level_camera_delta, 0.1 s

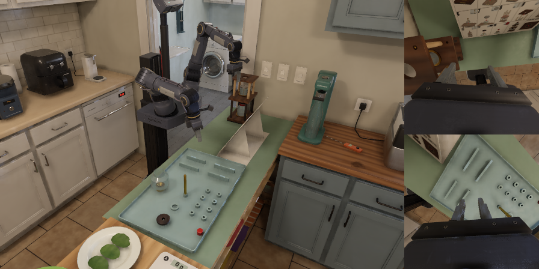R -5 720 1176, 19 98 5, 27 0 -96, 31. L 221 624 1711, 7 100 -5, -66 1 -75, 75. Base. Camera 1817, 1 51 86, 100 -2 0

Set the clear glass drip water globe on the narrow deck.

R500500500 L469518452496513497500 B500500500
